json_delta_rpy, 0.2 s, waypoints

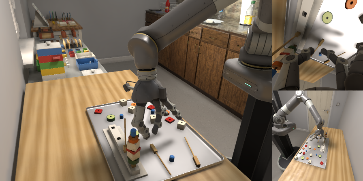R 563 151 89, -3 20 -98, -84 -54 -8, 20, tips 0 -23 175, 30 125 157, 0 21 178, -30 124 157. Base. Camera 754 709 519, -22 -87 -44, -97 24 1

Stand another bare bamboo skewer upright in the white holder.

{"arm": {"position": {"x": -15.9, "y": 11.5, "z": -27.4}, "rotation": {"roll": -10.6, "pitch": -1.7, "yaw": -25.9}, "thumb": {"thumb_x": 0.0, "thumb_y": -0.2, "thumb_z": 0.0}, "index": {"index_x": 0.0, "index_y": -0.5, "index_z": 0.5}, "middle": {"middle_x": 0.0, "middle_y": -0.6, "middle_z": 0.2}, "ring": {"ring_x": 0.0, "ring_y": -0.4, "ring_z": 0.5}}, "base": {"forward": 0.2, "left": 0.0, "turn_left": 0.0}}
